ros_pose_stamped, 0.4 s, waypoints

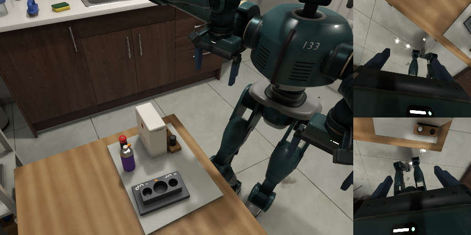R 332 -119 298, 0 0 -100, 0 -100 0, 110. L 425 231 250, 0 0 -100, 0 -100 0, 110. Base. Camera 879 215 705, -55 -48 -68, -67 75 1
right_pose: {position: {x: 0.3318, y: -0.1190, z: 0.2983}, orientation: {x: -1.000, y: 0.000, z: 0.000, w: 0.000}}
right_gripper: {position: 0.1100}
left_pose: {position: {x: 0.4250, y: 0.2308, z: 0.2496}, orientation: {x: 1.000, y: 0.001, z: 0.000, w: 0.001}}
left_gripper: {position: 0.1100}
base: {forward: 0.0000, left: 0.0000, turn_left: 0.000}

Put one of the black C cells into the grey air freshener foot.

right_pose: {position: {x: 0.3318, y: -0.1191, z: 0.2983}, orientation: {x: -1.000, y: 0.000, z: 0.000, w: 0.000}}
left_pose: {position: {x: 0.4250, y: 0.2307, z: 0.2496}, orientation: {x: 1.000, y: 0.001, z: 0.000, w: 0.001}}
base: {forward: 0.0279, left: 0.0452, turn_left: -0.006}
